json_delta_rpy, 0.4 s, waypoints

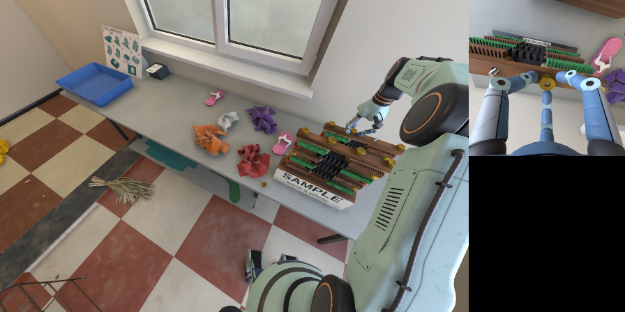R 585 -226 250, 0 0 -100, 63 77 0, 35, tips 0 -26 147, 22 13 147, -22 13 146. Base. Camera 42 220 774, 54 8 -84, 14 -99 0

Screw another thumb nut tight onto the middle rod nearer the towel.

{"arm": {"position": {"x": 0.3, "y": 0.1, "z": -0.1}, "rotation": {"roll": 0.0, "pitch": 0.1, "yaw": 55.0}, "grip": 0.24, "thumb": {"thumb_x": 0.0, "thumb_y": 0.6, "thumb_z": 0.0}, "index": {"index_x": -0.1, "index_y": -0.1, "index_z": 0.0}, "middle": {"middle_x": 0.1, "middle_y": 0.0, "middle_z": 0.1}}, "base": {"forward": 0.1, "left": 0.2, "turn_left": 0.0}}
